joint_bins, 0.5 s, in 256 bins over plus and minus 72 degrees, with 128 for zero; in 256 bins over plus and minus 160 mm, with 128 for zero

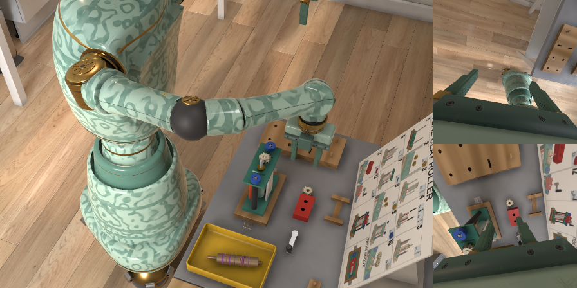R joints 116 19 -109 67 -104 101 -75, 614 -140 146, -1 -2 -100, 100 -2 -1, 47. L joints 137 54 -107 101 153 -120 86, 489 296 270, 0 0 -100, 0 -100 0, 110. Torso joints 241. Base. Camera 769 -1088 1280, -25 61 -75, 93 37 -2

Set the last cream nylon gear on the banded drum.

112 121 127 114 126 115 129 109 128 128 128 128 128 128 128 255 128 128 128 128
